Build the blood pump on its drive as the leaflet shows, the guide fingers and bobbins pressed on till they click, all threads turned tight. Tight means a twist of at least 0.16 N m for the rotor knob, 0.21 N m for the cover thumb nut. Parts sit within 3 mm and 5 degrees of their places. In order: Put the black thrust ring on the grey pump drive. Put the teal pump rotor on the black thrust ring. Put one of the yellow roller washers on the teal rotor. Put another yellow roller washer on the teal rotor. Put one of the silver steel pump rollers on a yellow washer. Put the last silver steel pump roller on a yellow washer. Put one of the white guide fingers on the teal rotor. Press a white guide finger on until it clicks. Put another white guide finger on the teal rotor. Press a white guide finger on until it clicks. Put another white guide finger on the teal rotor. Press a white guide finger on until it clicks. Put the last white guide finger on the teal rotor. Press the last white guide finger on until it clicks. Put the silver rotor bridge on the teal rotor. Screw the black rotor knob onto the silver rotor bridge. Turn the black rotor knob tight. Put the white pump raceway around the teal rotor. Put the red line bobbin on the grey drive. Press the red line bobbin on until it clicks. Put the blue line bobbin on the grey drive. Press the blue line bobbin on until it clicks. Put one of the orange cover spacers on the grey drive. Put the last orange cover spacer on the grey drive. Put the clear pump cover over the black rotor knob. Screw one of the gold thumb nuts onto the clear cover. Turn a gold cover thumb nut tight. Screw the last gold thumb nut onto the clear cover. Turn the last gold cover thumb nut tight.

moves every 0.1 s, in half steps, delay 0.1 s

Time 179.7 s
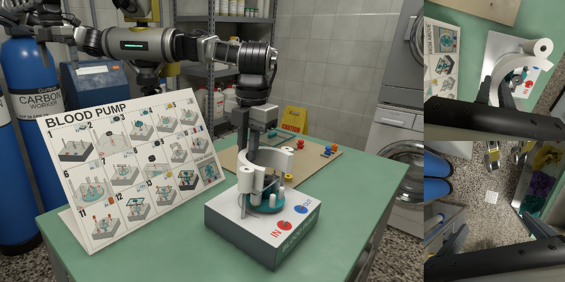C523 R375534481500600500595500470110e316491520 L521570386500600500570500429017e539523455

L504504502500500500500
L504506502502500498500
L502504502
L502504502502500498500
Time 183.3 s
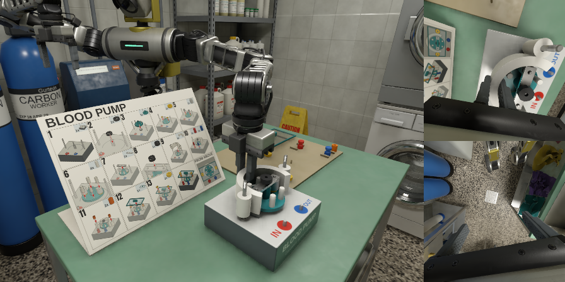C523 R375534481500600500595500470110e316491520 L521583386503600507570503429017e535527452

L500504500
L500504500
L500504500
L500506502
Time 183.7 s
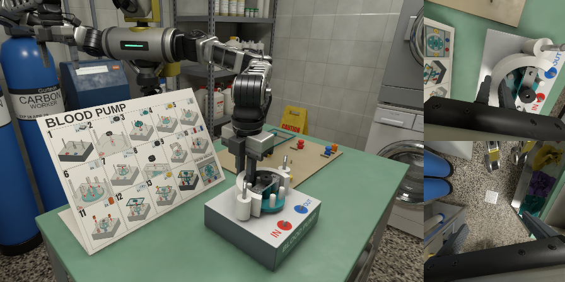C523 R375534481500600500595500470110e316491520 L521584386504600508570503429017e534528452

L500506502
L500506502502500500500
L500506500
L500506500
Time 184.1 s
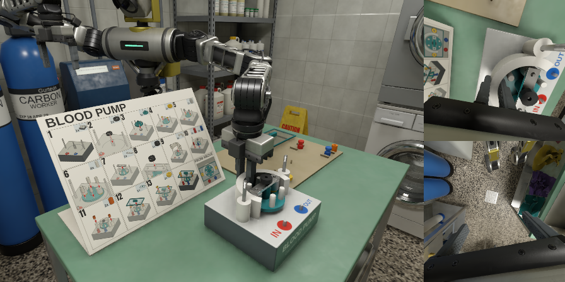C523 R375534481500600500595500470110e316491520 L521586386503600508570503429017e534528452

L500508500
L500508500502500498500
L500508502502500498500
L502506502500500498500
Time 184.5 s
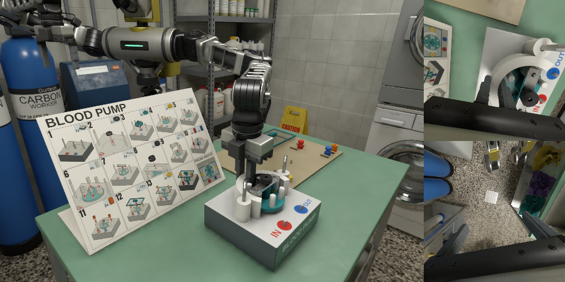C523 R375534481500600500595500470110e316491520 L521586386504600506570502429017e534529452

L502506500500500500500
L500506500500500500500
L500508500498498500500
L500508500498500498500
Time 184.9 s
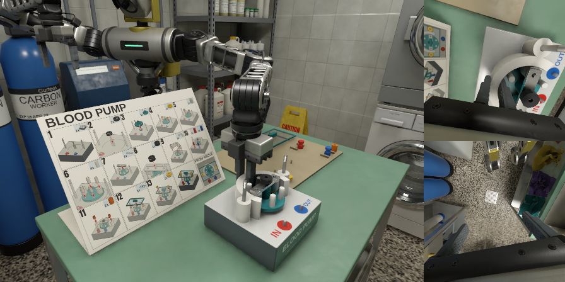C523 R375534481500600500595500470110e316491520 L521587386504600505570501429017e535529453

L500500500500500500500
hold
hold
hold
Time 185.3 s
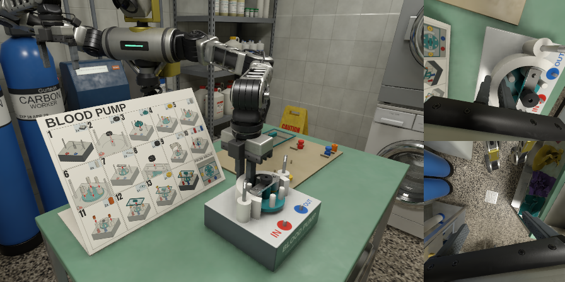C523 R375534481500600500595500470110e316491520 L521587386504600505571501429017e535529453

hold
L500500500500500500510
L500500500500500500506
hold
hold
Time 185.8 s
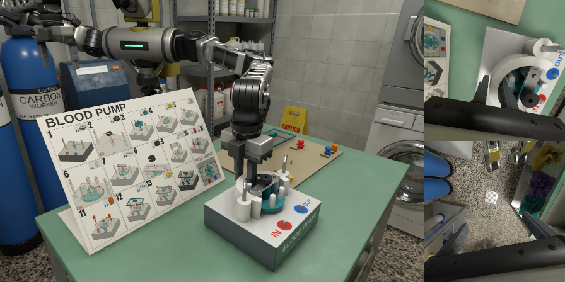C523 R375534481500600500595500470110e316491520 L521587386504600505571501429023e535529453

L500494498
L500470500
L502448502
L506436510
L517440523498500502509
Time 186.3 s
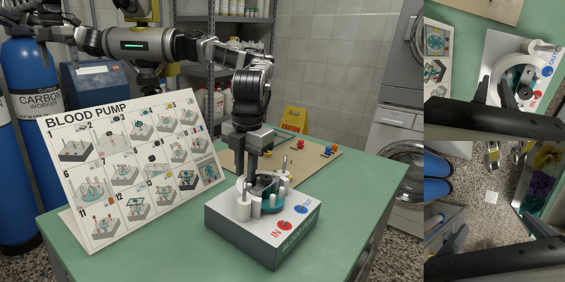C523 R375534481500600500595500470110e316491520 L521580386504600505571501429023e536527453

L536466551494500506500
L552490574492500508500
L561504586492500508500
L559510584492500510500
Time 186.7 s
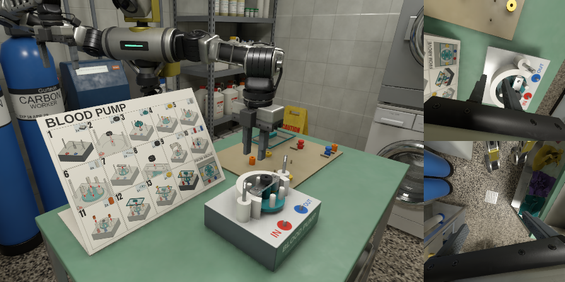C523 R375534481500600500595500470110e316491520 L529572396501600501571500429032e547523465

L557514582492500510500
L557516584492500508500
L557516584492500508500e527456601
L557516582492500510500
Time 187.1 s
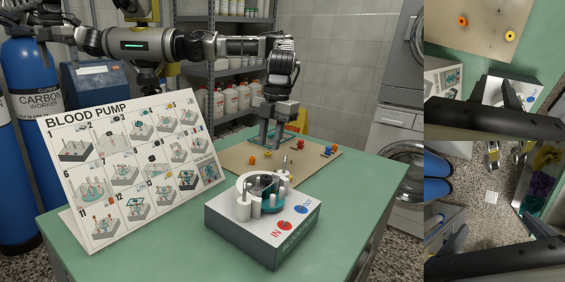C523 R375534481500600500595500470110e316491520 L541575415494600494571500429032e559514489

L559516582492500510500
L559516584492502508500
L559516582492502508500
L559514582492500508500
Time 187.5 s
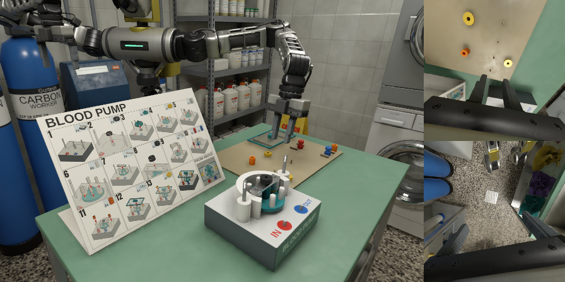C523 R375534481500600500595500470110e316491520 L554579433487598488570500429032e561505510

L559514582492498508500e489498580
L557516582492500508500
L557516582492500508500
L559516582492500508500
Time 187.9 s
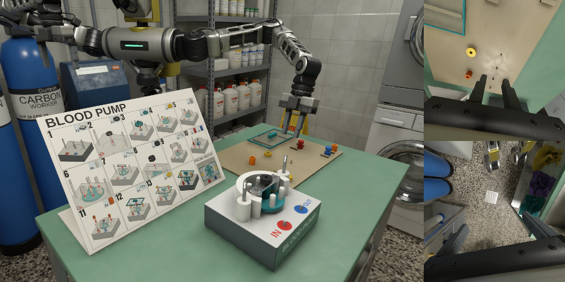C523 R375534481500600500595500470110e316491520 L567582452481596481570500429032e559504527

L559516584492500508500
L557516582492502508500
L555520578492502508500
L546530569492500506500
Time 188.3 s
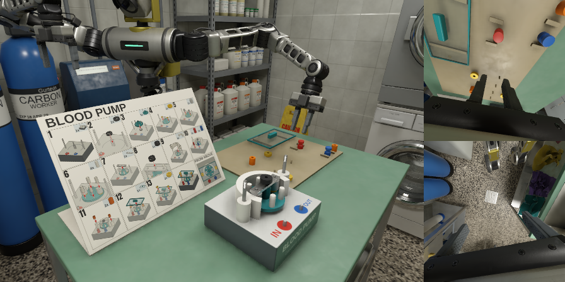C523 R375534481500600500595500470110e316491520 L580586470474593475570500429032e555509539

L529546543
L515554518
L504538504500500500500
L500516500
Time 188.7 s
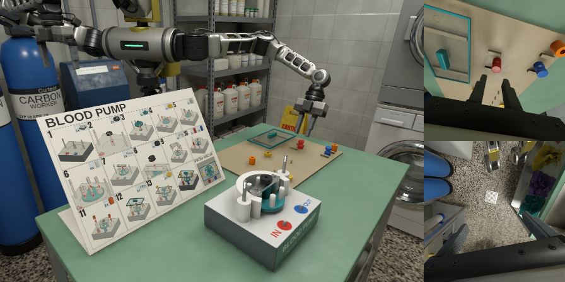C523 R375534481500600500595500470110e316491520 L587595480471591471570500429032e554517542

L500504500
L500502500
hold
hold
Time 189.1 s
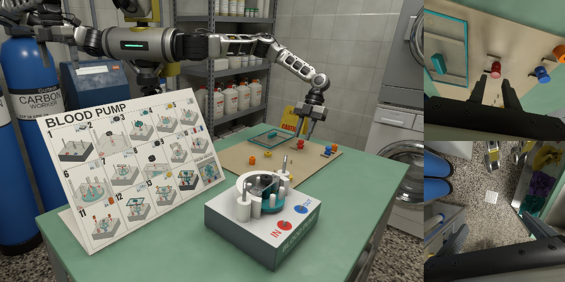C523 R375534481500600500595500470110e316491520 L587597481471591471570500429032e555518541

L500516498
L500534498
L500540498
L500536500
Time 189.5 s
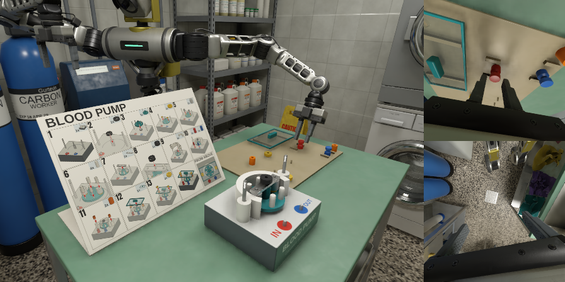C523 R375534481500600500595500470110e316491520 L587601480471591471570500429032e555520540

L500522500
L500510500
hold
hold
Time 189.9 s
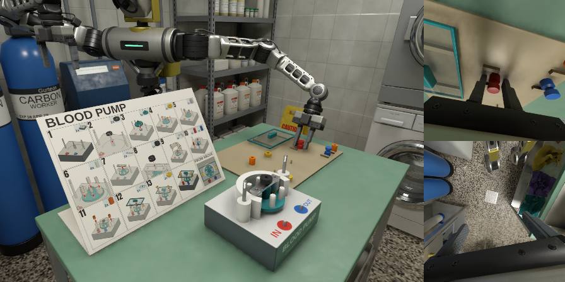C523 R375534481500600500595500470110e316491520 L587606480471591471570500429032e555523539

L500500502500500500468
hold
hold
hold
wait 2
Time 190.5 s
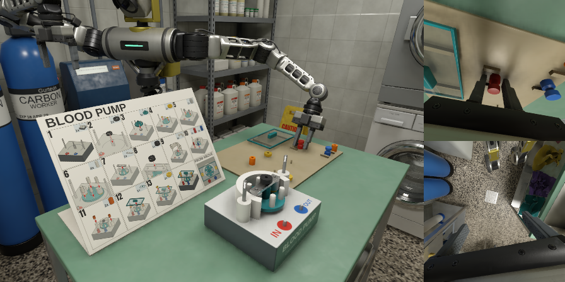C523 R375534481500600500595500470110e316491520 L587606480471591471570500429032e555523539

hold
hold
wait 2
L500488500
L500476496
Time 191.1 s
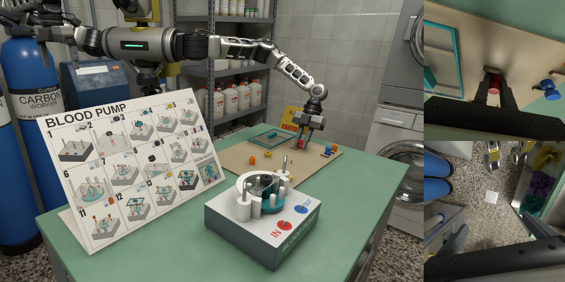C523 R375534481500600500595500470110e316491520 L587606481471591471570500429021e555523539

L497468476500496500500
L496468450500492500500
L493472422500490500500
L491476404500486502500
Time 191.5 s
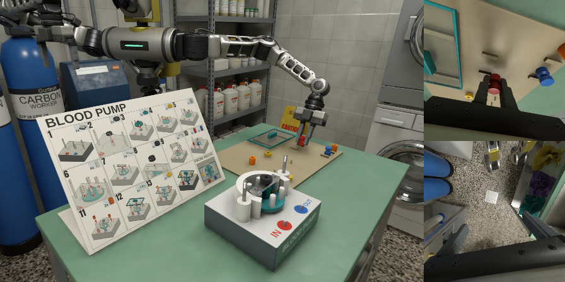C523 R375534481500600500595500470110e316491520 L586600475472591470572500431021e556520538

L489478396500486500500
L489478396500486500500
L483478397500484500500
L481476397500484500500
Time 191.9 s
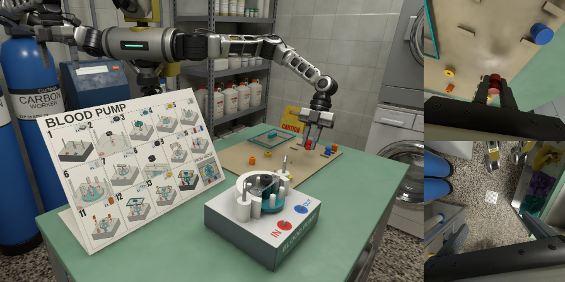C523 R375534481500600500595500470110e316491520 L584595453475591468579501439021e560518526

L479476397498484500500
L477478399498484500500
L471478401500484500500
L469476401500484498500
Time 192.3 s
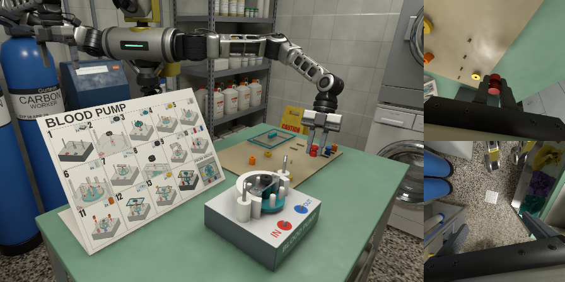C523 R375534481500600500595500470110e316491520 L579590430479591465586501449021e562517511

L465476403500484498500
L461476403500484500500
L459478405500484500500
L457478405498484500500
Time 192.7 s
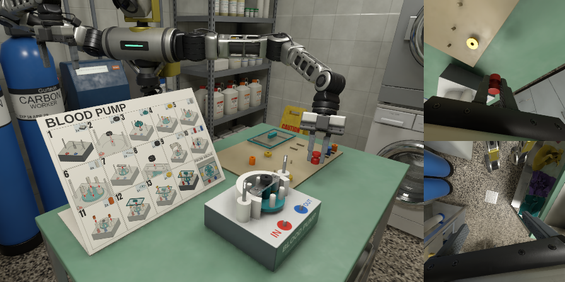C523 R375534481500600500595500470110e316491520 L572585408484591463592500460021e561517495

L453476408498484500500
L449476412500484500500
L447476412500484500500
L445478412500484500500
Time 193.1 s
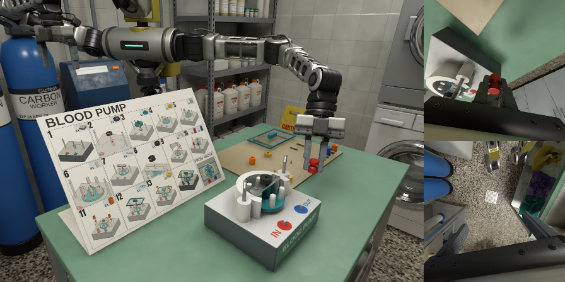C523 R375534481500600500595500470110e316491520 L561580388488591461596500472021e556518479

L443486412500484500500
L443498414498486498500
L441512418498486498500e433504418
L441524424500486500500e421508423
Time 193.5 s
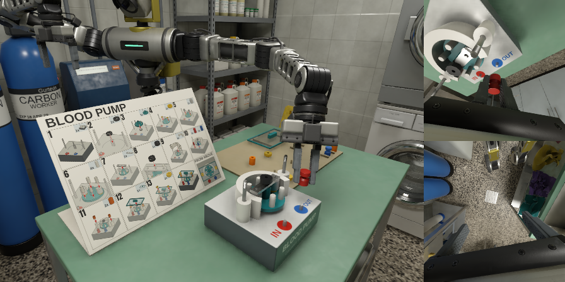C523 R375534481500600500595500470110e316491520 L549577368493591460599500483021e544520461

L454536441500488500500
L471546465
L487534482498496500500
L498518496
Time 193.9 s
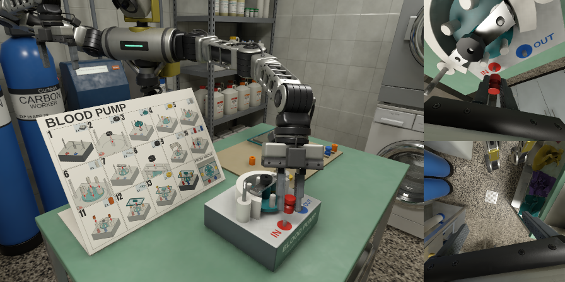C523 R375534481500600500595500470110e316491520 L538584355496592460600500491021e529524448

L502506500
L500502500
hold
hold
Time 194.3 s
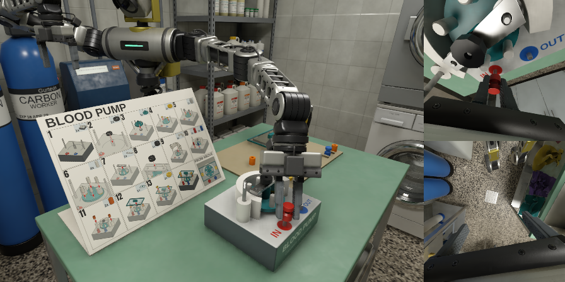C523 R375534481500600500595500470110e316491520 L538587354497591459600500492021e528525447

hold
L500502502
L500504502
L500506502
L500506500
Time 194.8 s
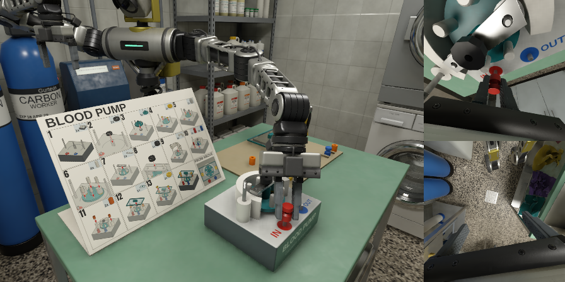C523 R375534481500600500595500470110e316491520 L538587355497591459600500492021e528525447

L500508500
L498508500
L500508500
L500510500
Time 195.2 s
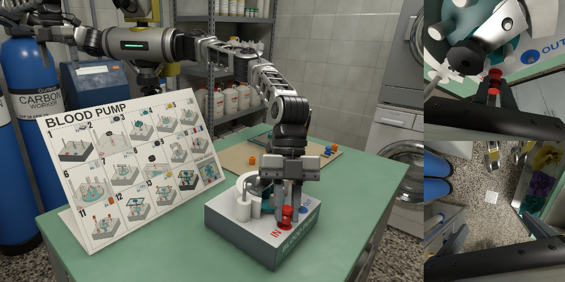C523 R375534481500600500595500470110e316491520 L538589355497591459600500492021e528526447

L500510500
L500508500
L500506500
hold
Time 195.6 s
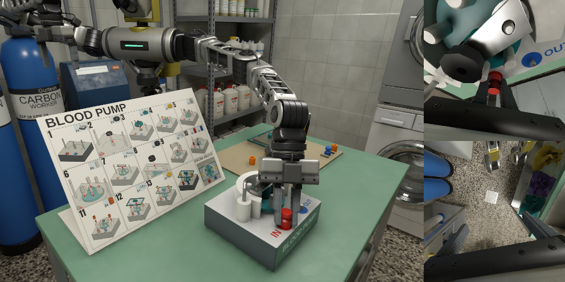C523 R375534481500600500595500470110e316491520 L538591355497591459600500492021e527527447

hold
L500500500500500500510
L500500500500500500507
L500498502
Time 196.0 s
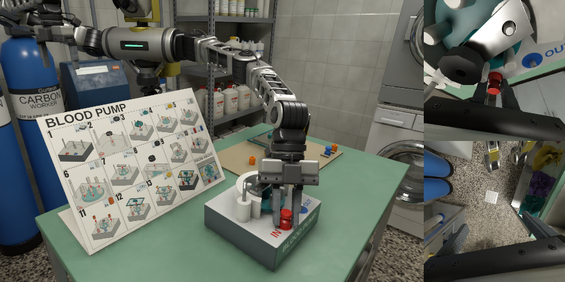C523 R375534481500600500595500470110e316491520 L538591355497591459600500492031e527527447

L500482502
L502464502
L500456502
L500460502
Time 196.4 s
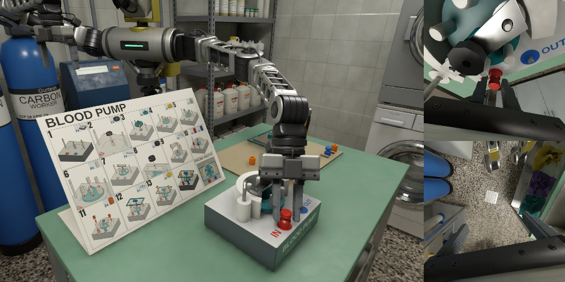C523 R375534481500600500595500470110e316491520 L538587355497591459600500492028e529525448

L500478498
L500494494
hold
L498502498
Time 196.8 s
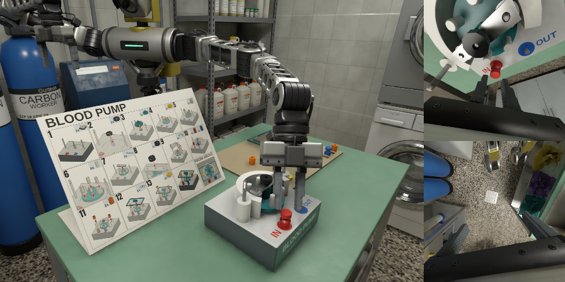C523 R375534481500600500595500470110e316491520 L538582355497591459600500492028e529523448

hold
L500500500500500500472
hold
hold
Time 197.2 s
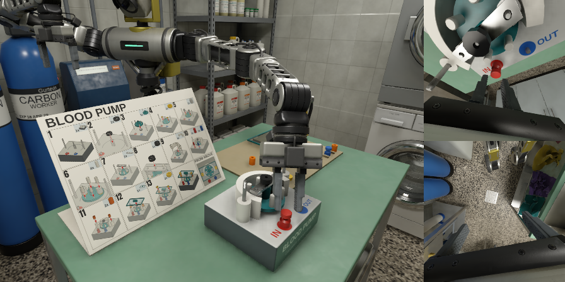C523 R375534481500600500595500470110e316491520 L538582354497591459600500492013e529523448

hold
L500504500
L500512500
L500520500
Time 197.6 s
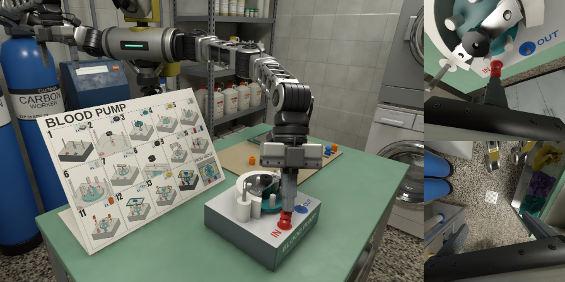C523 R375534481500600500595500470110e316491520 L538583354497591459600500492000e529523448

L500526500
L500536502
L500548502
L500554502
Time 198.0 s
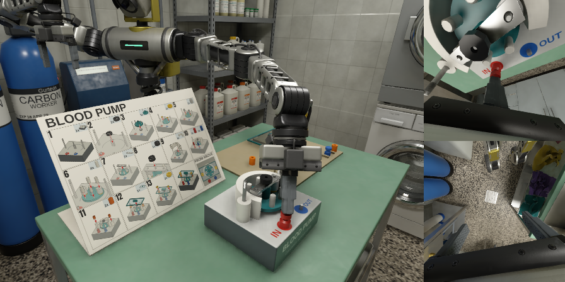C523 R375534482500600499595500470110e316491520 L538584354497590457600500493000e528525447

hold
L500554500508502498500
hold
hold
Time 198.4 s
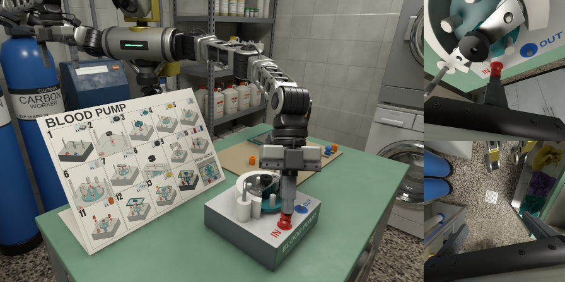C523 R374534482500600499595500470110e316491520 L538584354497590456600500493000e528525447

hold
L500534500
L500512500
L500492500
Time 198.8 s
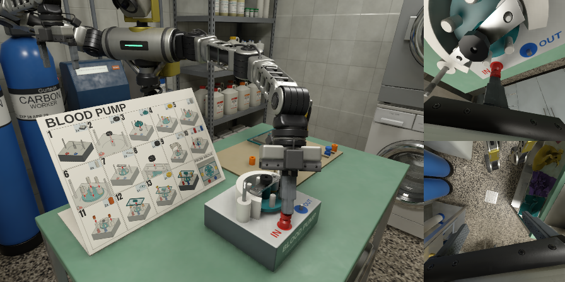C523 R375534481500600500595500470110e316491520 L538584354497591458600500492000e528525447

L500474500e504478500
L500462502
L504468506500500500532
L519482519502504500500
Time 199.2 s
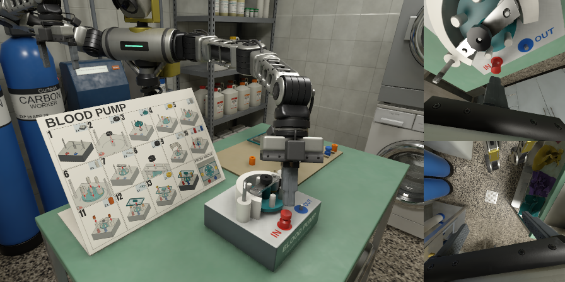C523 R375534481500600500595500470110e316491520 L538578355497591459600500492000e530521448

L535492541502508500500
L554500562502512500500
L565506576502516500500
L567512582504518500500
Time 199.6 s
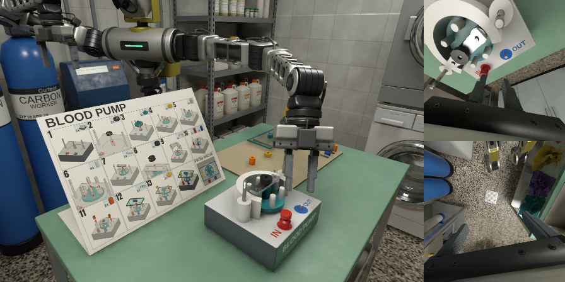C523 R375534481500600500595500470110e316491520 L547577365495592461599499485032e539520456

L565516584504516500500
L565516586504516500500
L565514586504516500500
L563516586504516500500
